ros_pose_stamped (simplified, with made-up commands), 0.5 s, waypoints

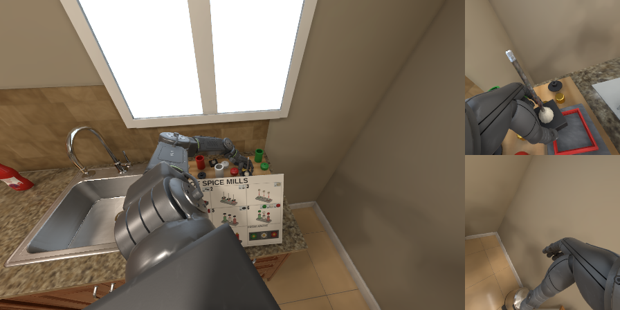R 429 -199 1472, 0 0 -100, 100 0 0, 81, tips 13 -10 103, 18 89 104, 3 90 105, -11 90 102, -24 88 86. L 454 504 990, -6 -33 -94, -99 17 1, 30, tips 13 -10 105, 12 -69 105, 5 -38 53, -8 -35 47, -18 -35 43. Base. Head 58 42. Camera 97 73 1618, 39 63 -67, 85 -53 0
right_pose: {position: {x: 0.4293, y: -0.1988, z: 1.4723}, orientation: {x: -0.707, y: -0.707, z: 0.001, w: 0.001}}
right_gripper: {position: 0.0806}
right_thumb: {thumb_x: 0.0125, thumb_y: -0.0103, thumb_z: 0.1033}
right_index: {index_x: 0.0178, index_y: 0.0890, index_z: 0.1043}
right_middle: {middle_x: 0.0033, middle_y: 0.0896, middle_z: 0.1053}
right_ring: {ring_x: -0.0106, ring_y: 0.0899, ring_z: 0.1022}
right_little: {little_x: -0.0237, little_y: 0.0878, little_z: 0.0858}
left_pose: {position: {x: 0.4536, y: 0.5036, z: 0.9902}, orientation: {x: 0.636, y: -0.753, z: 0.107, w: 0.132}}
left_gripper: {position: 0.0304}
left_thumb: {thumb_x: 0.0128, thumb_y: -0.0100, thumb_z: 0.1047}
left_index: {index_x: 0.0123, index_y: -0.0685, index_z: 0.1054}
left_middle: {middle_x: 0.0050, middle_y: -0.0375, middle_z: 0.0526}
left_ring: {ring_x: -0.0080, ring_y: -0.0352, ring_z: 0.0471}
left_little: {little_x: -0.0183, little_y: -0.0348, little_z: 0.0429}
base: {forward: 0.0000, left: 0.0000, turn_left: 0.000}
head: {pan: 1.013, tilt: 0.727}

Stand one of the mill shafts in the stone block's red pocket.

right_pose: {position: {x: 0.4284, y: -0.1992, z: 1.4719}, orientation: {x: -0.707, y: -0.707, z: 0.000, w: 0.000}}
left_pose: {position: {x: 0.4220, y: 0.4833, z: 0.9922}, orientation: {x: 0.526, y: -0.833, z: 0.089, w: 0.147}}
left_gripper: {position: 0.0152}
left_thumb: {thumb_x: 0.0148, thumb_y: -0.0355, thumb_z: 0.0997}
left_index: {index_x: 0.0150, index_y: -0.0436, index_z: 0.1005}
left_middle: {middle_x: 0.0050, middle_y: -0.0375, middle_z: 0.0525}
left_ring: {ring_x: -0.0081, ring_y: -0.0354, ring_z: 0.0469}
left_little: {little_x: -0.0180, little_y: -0.0348, little_z: 0.0429}
